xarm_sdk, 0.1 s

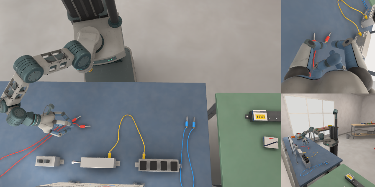R 551 -166 68, 15 68 -72, 98 -22 -1, 21, tips 0 -20 157, 27 0 158, 0 20 157, 24 0 99. Base. Camera 833 244 1292, -31 0 -95, 16 99 -5
arm.set_servo_cartesian([551.0, -166.3, 67.5, -179.5, -44.2, 77.1])
arm.set_gripper_position(111)
arm.move_thumb(0.0, -20.2, 157.1)
arm.move_index(26.5, 0.0, 157.6)
arm.move_middle(0.0, 19.7, 157.0)
arm.move_ring(23.7, 0.0, 98.6)
base.move(0.0, 0.0, 0.0)

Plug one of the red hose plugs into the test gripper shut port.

arm.set_servo_cartesian([550.8, -162.5, 56.6, -180.3, -45.2, 83.1])
arm.set_gripper_position(112)
arm.move_index(26.0, 0.0, 157.0)
arm.move_middle(0.0, 19.8, 156.9)
arm.move_ring(23.7, 0.0, 99.4)
base.move(-0.1, 0.0, 0.0)
